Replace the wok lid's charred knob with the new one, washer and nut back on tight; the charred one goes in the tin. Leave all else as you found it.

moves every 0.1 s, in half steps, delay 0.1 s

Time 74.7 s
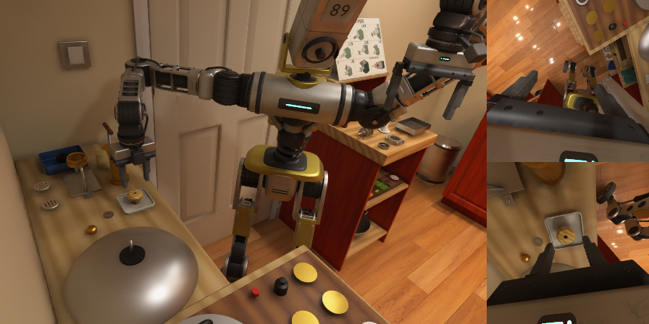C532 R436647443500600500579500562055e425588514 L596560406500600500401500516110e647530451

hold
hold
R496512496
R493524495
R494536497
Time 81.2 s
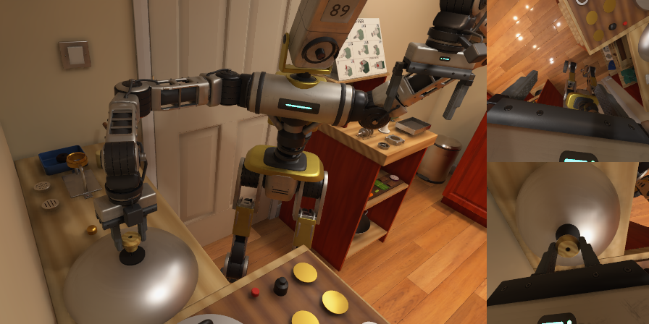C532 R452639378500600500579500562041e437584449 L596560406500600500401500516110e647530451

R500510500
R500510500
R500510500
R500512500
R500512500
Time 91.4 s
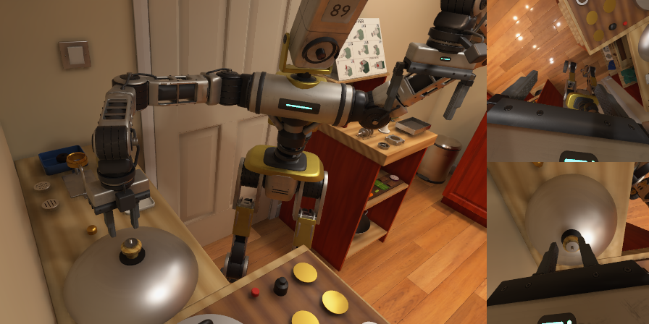C532 R446633384500600500579500562038e434582455 L596559406500600500401500516110e647529451

R419524569
R421530567
R424540564
R432548560
R449558546
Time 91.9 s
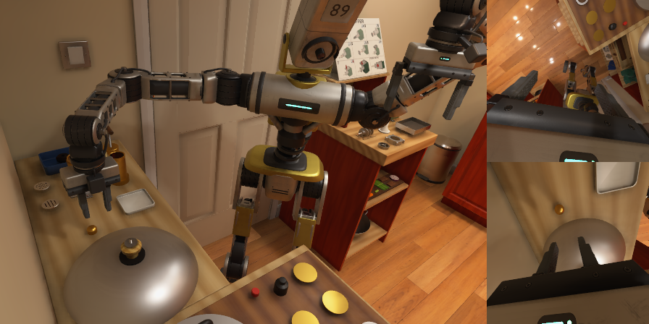C532 R424640402500600499579500562038e425585474 L596559406500600500401500516110e647529451

R467562528
R483552514
R494536505
R500518500
hold
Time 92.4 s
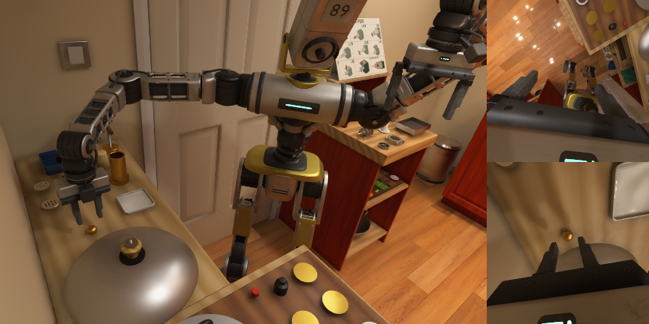C532 R416654409500600500579500562038e423589480 L596560406500600500401500516110e647529451

hold
R500500500
R500504500
R500520500
R500538500
R500540500
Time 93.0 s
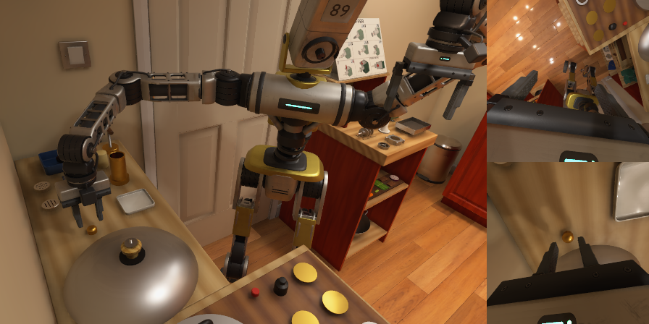C532 R416656409500600500579500562038e423589480 L596559406500600500401500516110e647529451

R500534502
R500520502
hold
hold
R500498500500500500461
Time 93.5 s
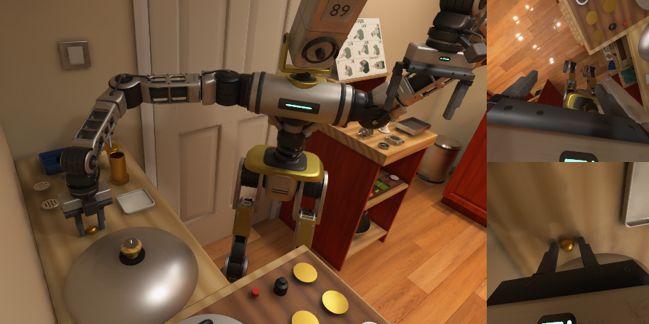C532 R416663409500600500579500562038e424591479 L596559406500600500401500516110e647529451

hold
hold
hold
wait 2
R500490500
R500476498500494500500
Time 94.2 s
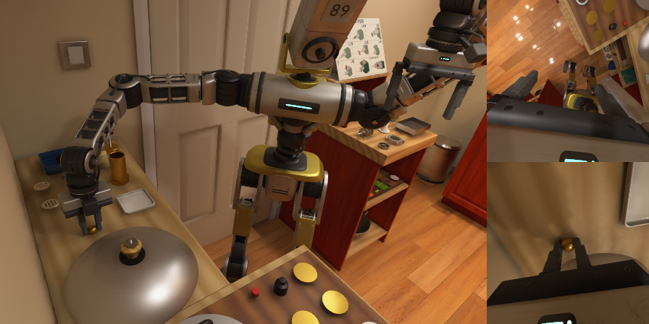C532 R416663409500600500579500562023e424591479 L596560406500600500401500516110e647529451

R504450496500464500500
R509426493500432500500
R522412482500418500500e501474490 Le498500500
R537412468502414500500
R551422454502412500500
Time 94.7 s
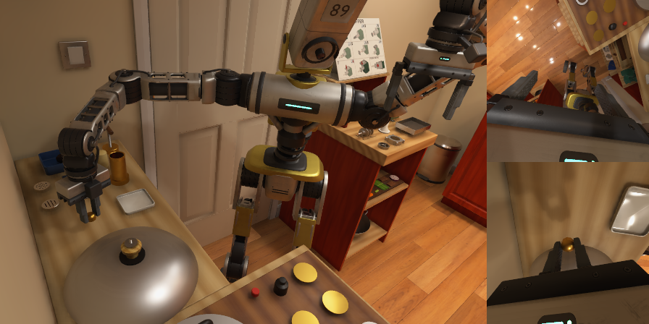C532 R418648407500600499546501589024e424587479 L596560406500600500401500516110e647529451

R562438445500414500500
R572452438500414500500
R578462435500414500500
R577472433500414500500
R575478434500414500500
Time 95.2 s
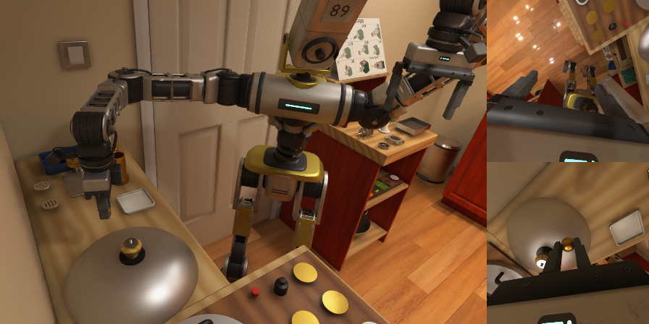C532 R436632392500600500466500594024e429583464 L596559406500600500401500516110e647529451

R568490440500414500500
R555502452498414500500e533492452
R531518472498414500500
R511524491500420500500
R502520500500452500500
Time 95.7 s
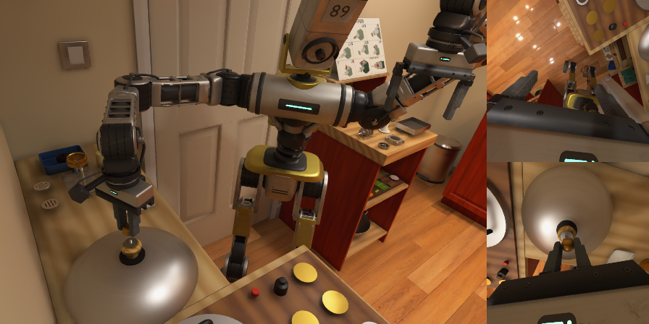C532 R452630378500600500408500540024e438581449 L596560406500600500401500516110e647530451

R500506500500484500500
hold
R500500500500500500500
hold
R500504500
R500506500
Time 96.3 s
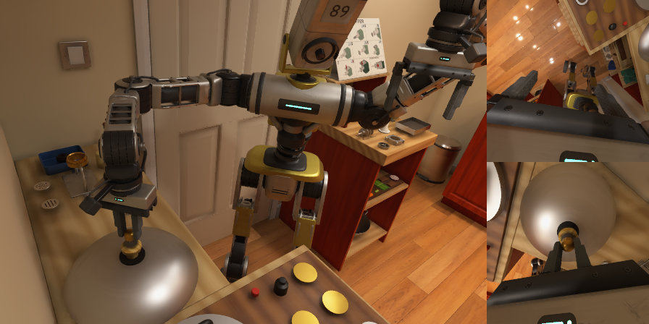C532 R452633378500600500402500519023e438582449 L596560406500600500401500516110e647530451

R498508500
R498508500
R500508500
R500508500
R500508500
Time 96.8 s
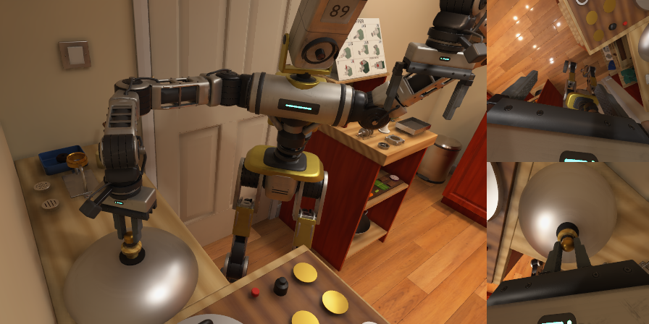C532 R452635378500600500402500519023e438583449 L596560406500600500401500516110e647530451

R500508500
hold
hold
R500504500500548500500
R500504500500598500500
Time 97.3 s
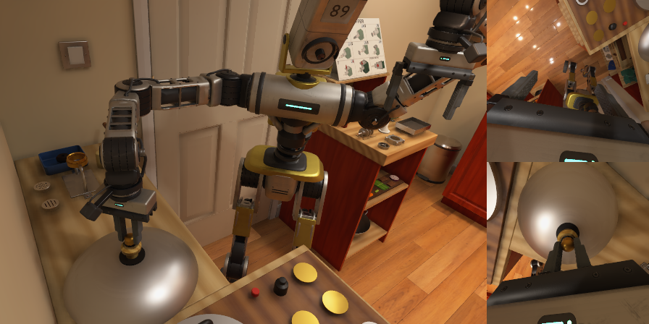C532 R452636378500600500402500519023e438583449 L596559406500600500401500516110e647530451

R500504500500618500500
R500504500500620500500
R500504500500620500500
R500504500500620500500e500494500
R500504500500620500500
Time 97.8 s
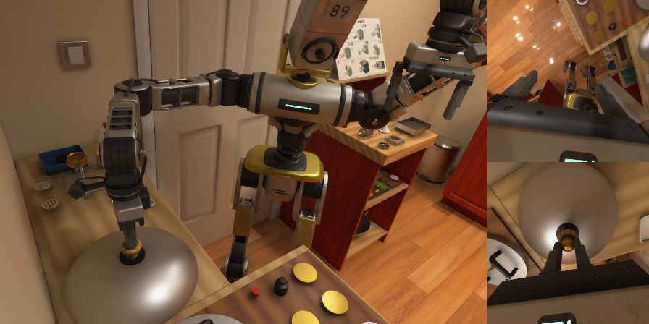C532 R452636378500600500465500594023e438584449 L596560406500600500401500516110e647530451

R500504500500620500500
R500504500500620500500
R500504502500620500500
R500504502500618500500
R500504502500618500500
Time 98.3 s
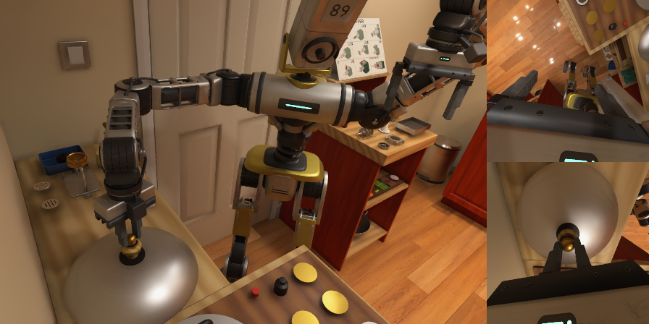C532 R452636378500600500569500572023e438583449 L596560406500600500401500516110e647529451

R500504502500620500500e500494500
R500504502500620500500
R500504502500620500500
R500504502500620500500
R500504502502620500500
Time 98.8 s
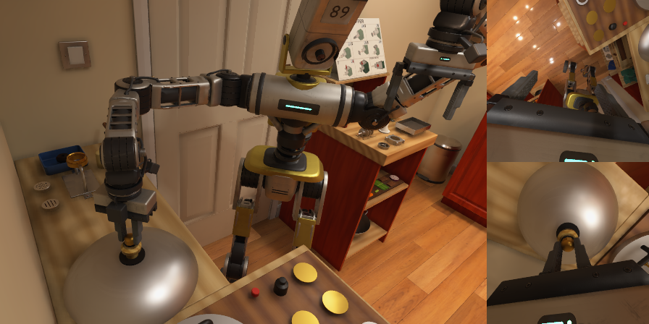C532 R452636378500600499595500469023e437582449 L596560406500600500401500516110e647530451

R500504502502618500500
R500504502500618500500
R500504502500620500500
R500504502500620498500e500494498
R500504502500620498500
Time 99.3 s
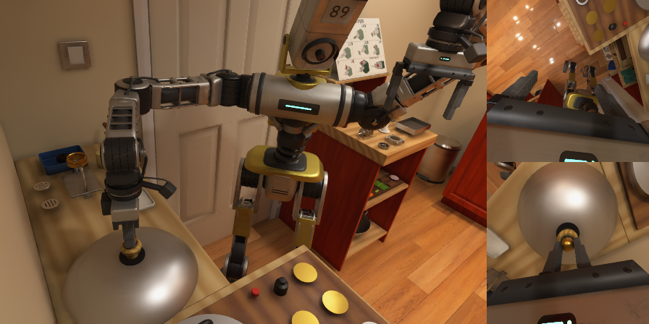C532 R452636378499600500515500401023e438583449 L596560406500600500401500516110e646530451

R500504500500620500500
R500504502500610500500
R500504502500568500500
R500504502502524500500
hold
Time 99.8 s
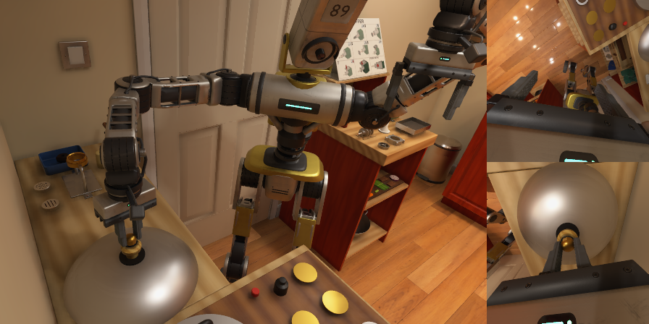C532 R452636378500600500427500432023e438582449 L596560406500600500401500516110e647530451

R500504500500500500500
hold
hold
R500500500500500500500
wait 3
R500500500500500500510
hold
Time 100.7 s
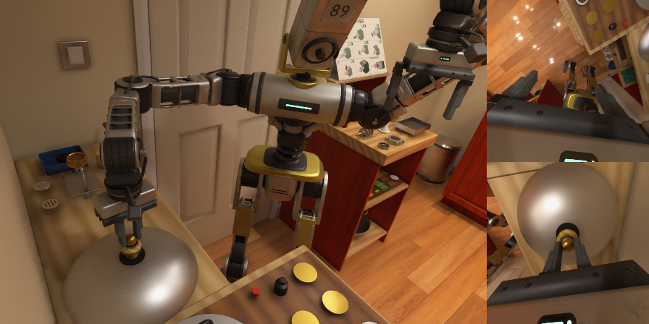C532 R452636378500600500425500434023e438582449 L596559406500600500401500516110e647530451

hold
hold
R500500500500496500500
R500502500500458500500
R500502500500412500500
R500502500500388500500
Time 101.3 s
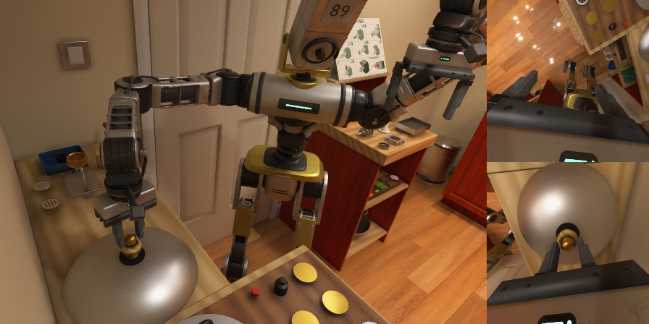C532 R452637378500600500434500425033e438582449 L596559406500600500401500516110e647530451

R500500500500382500500
R500498500500382500500
R500496500500382500500
R500498500500382500500
R500500500500380500500
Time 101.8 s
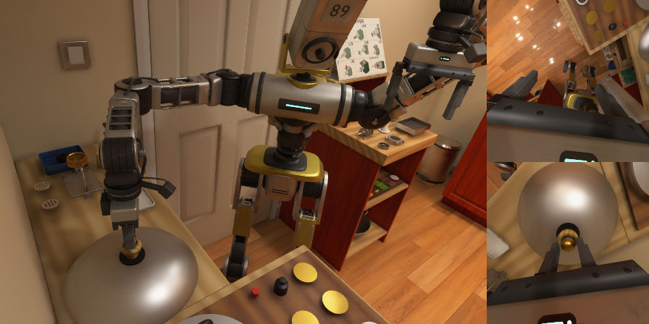C532 R452636378500600500536500407033e438583449 L596559406500600500401500516110e647530451

R500500500500380500500e500494502
R500500500500382500500
R500498500498382500500
R500500500498382500500
R500500500500382500500
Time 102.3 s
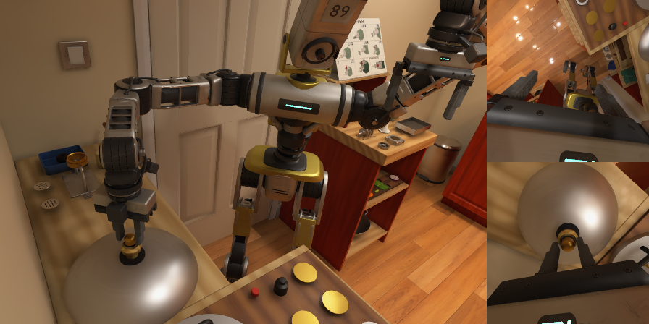C532 R452636378500600500600500492033e438583449 L596560406500600500401500516110e647530451

R500500500500382500500
R500500500500382500500
R500502500500382500500
R500502500500382500500
R500500500500382500500e500492502
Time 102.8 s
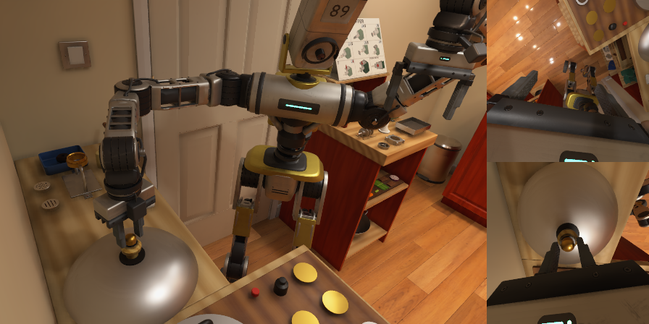C532 R452636378500600500551500586033e438584449 L596559406500600500401500516110e647530451

R500498500500382500500
R500498500500382500500
R500500500500380500500
R500500500500380500500
R500500500500382500500
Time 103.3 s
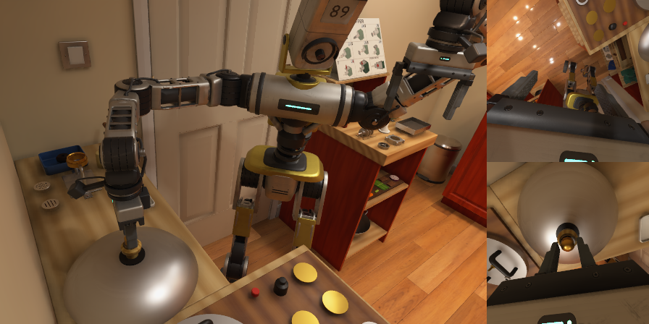C532 R452636378500600500445500583033e438583449 L596559406500600500401500516110e647530451

R500502500500386500500
R500502500500422500500
R500500500500468500466
hold
hold
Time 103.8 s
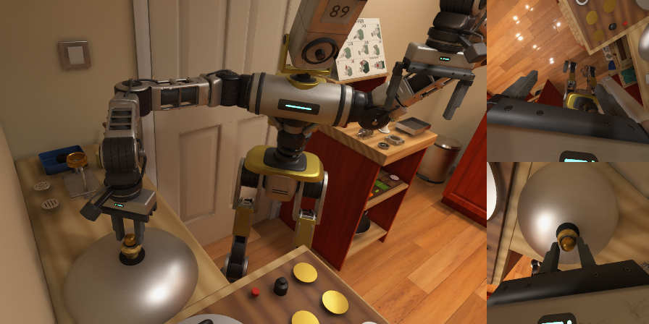C532 R452636378500600500402500519025e438584449 L596560406500600500401500516110e647530451

hold
R500500500500504500500
R500500500500540500500
R500502500500588500500
R500502500500612500500
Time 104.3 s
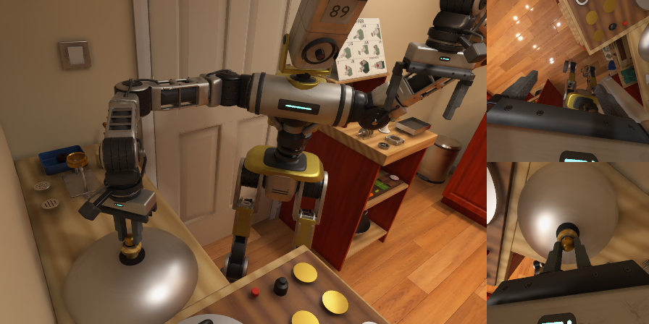C532 R452636378500600500405500530024e438584449 L596559406500600500401500516110e647530451

R500502500500618500500e500492500
R500504500500618500500
R500504500500618500500
R500504500500618500500
R500504500500618500500
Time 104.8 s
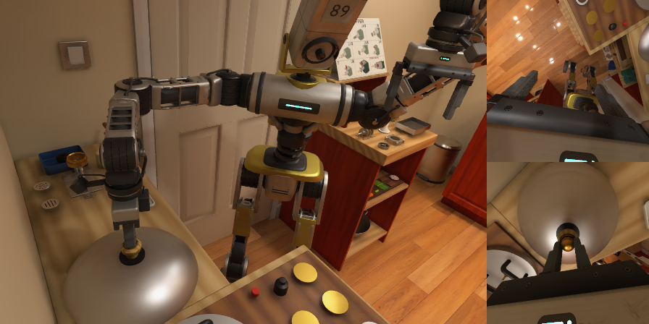C532 R452636378500600500483500599024e438583449 L596559406500600500401500516110e647530451

R500504500500620500500
R500504500500620500500
R500504502500618500500
R500504502500618500500
R500504502500618500500e500492500
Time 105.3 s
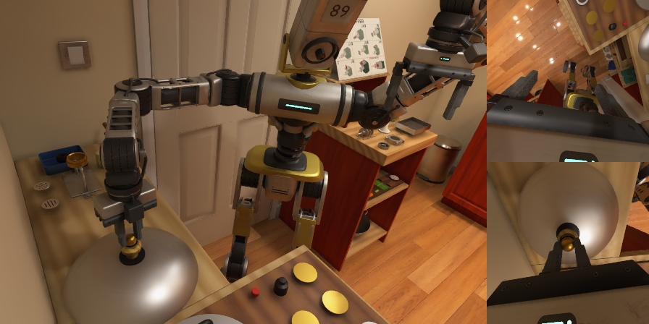C532 R452637378500600500581500558024e438584449 L596560406500600500401500516110e647530451

R500504502500618500500
R500504502500618500500
R500504502500618500500
R500504502502618498500
R500504502502618498500
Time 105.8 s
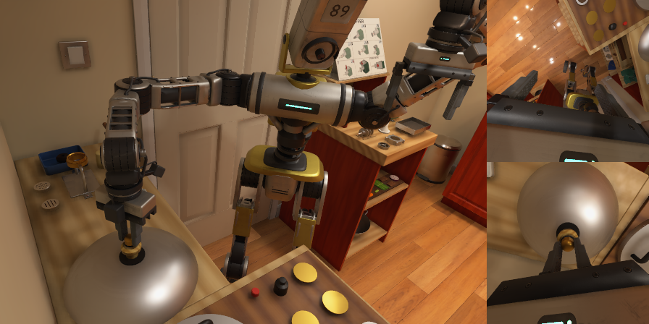C532 R452637378499600499588500453024e438583449 L596560406500600500401500516110e647530451

R502504502500618500500
R502504502500620500500
R502504502500620500500
R502504500500618498500e500496500
R502506500500618498500
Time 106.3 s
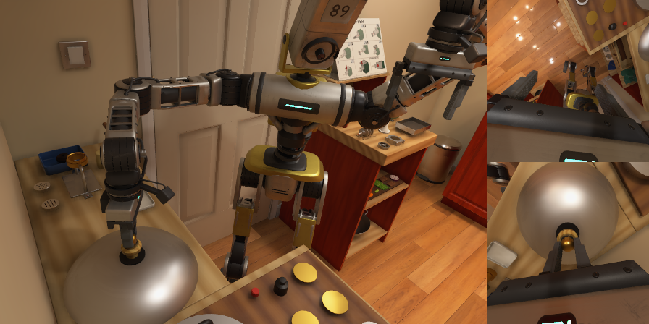C532 R452637378499600500496500400024e438583449 L596560406500600500401500516110e647530451

R502506500500614500500
R500504500500578500500
R500504500500532500500
hold
hold
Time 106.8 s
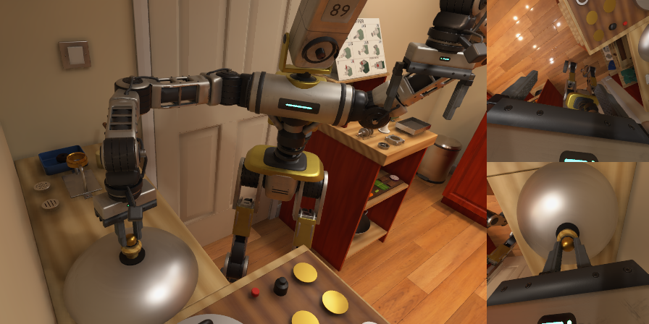C532 R452637378500600500426500433024e438582449 L596560406500600500401500516110e647529451

R502504500500498500510
R502504500500498500509
hold
hold
R500500500500496500500
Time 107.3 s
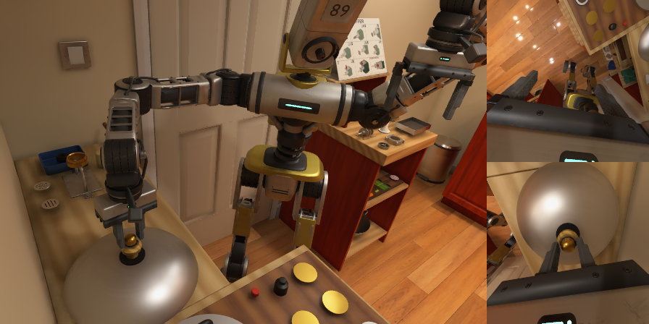C532 R452637378500600500426500433033e438582449 L596560406500600500401500516110e647529451

R500500500500460500500
R500498500500414500500
R500498500500388500500
R498498500500382500500
R498498500500382500500
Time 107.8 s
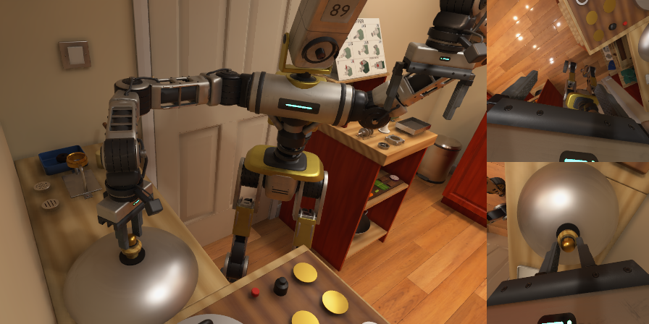C532 R452637378500600500471500404033e438583449 L596559406500600500401500516110e647529451

R500498500500382500500e500496500
R500500500500382500500
R500500498500380500500
R500500500500380500500
R500500500500382500500
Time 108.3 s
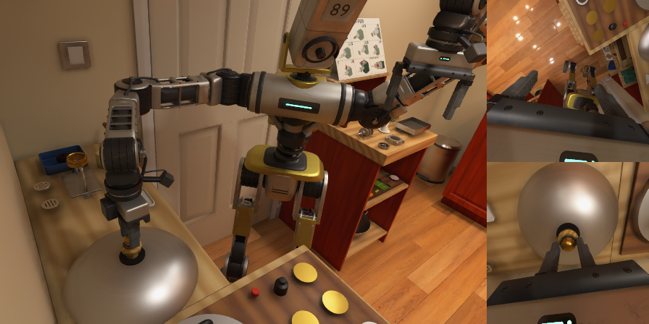C532 R452637378500600500573500432033e438583449 L596559406500600500401500516110e647529451

R500500500500382500500
R500500500500382500500
R500500500500382500500
R500500500500382500500e500492502
R500500500500382500500
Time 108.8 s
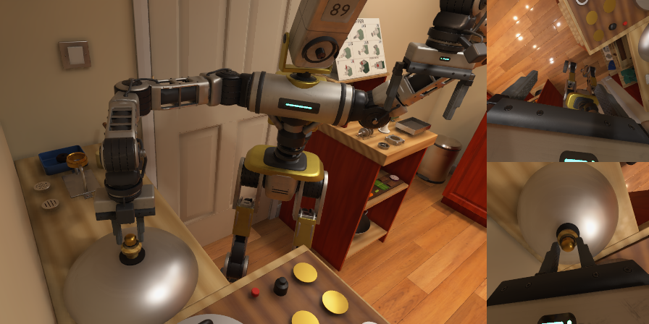C532 R452637378500600500593500536033e438584449 L596560406500600500401500516110e647529451

R500500500500382500500
R500500500500382500500
R500500500500382500500
R500500500500382500500
R500500500500382500500
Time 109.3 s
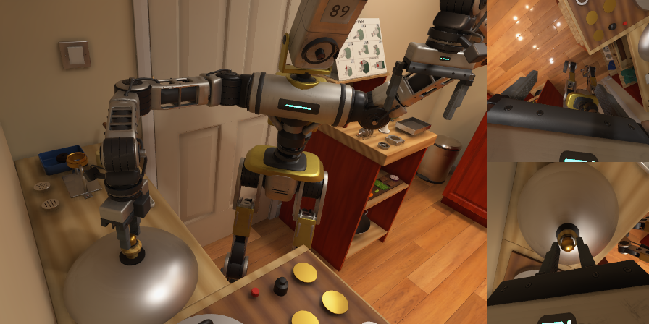C532 R452637378500600500509500600033e438583449 L596559406500600500401500516110e647530451

R500500500500380500500
R500500500500380500500
R500500500500382500500
R500500500500386500500
R500500500500422500500
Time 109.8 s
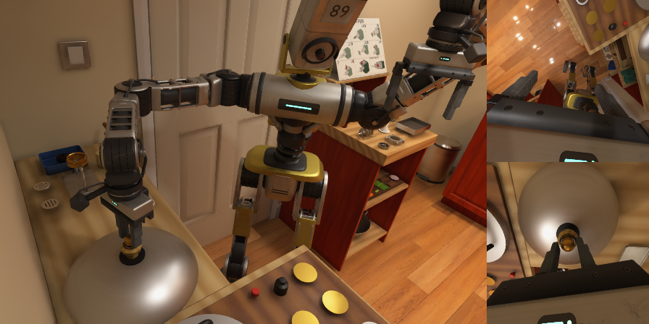C532 R452637378500600500414500551033e437584449 L596559406500600500401500516110e647530451

R500500500500468500467
hold
hold
hold
R500500500500504500500
